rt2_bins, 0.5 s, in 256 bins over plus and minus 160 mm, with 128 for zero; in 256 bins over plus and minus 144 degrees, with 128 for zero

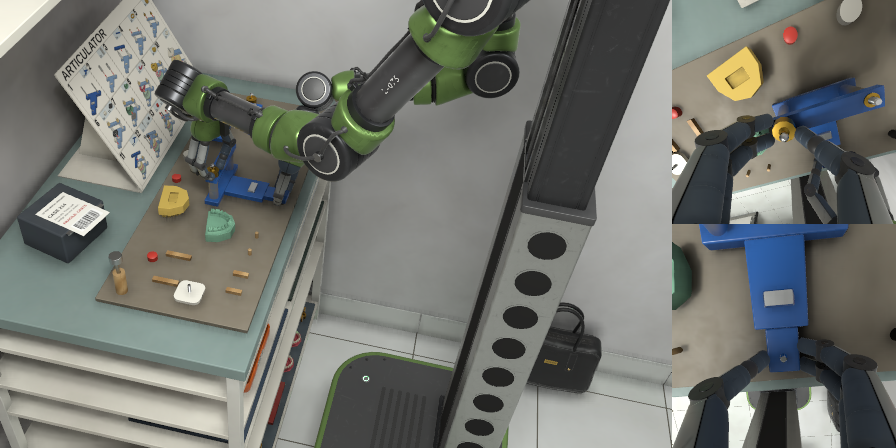R 396 -97 889, 21 1 -98, 0 -100 0, 28, tips 0 -23 145, 12 22 146, -12 22 145. L 528 -48 963, 0 1 -100, -42 -91 -1, 22, tips 0 20 145, 12 -20 147, -12 -17 146. Base. Camera 102 1089 1947, 10 -72 -68, -97 -21 8

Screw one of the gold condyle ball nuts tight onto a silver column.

0 128 128 128 128 128 128 229 128 128 128 128 128 128 128 128 128 129 128 129 128 128 178 212 128 130 128 128 131 128 128 129 129 128 128 128
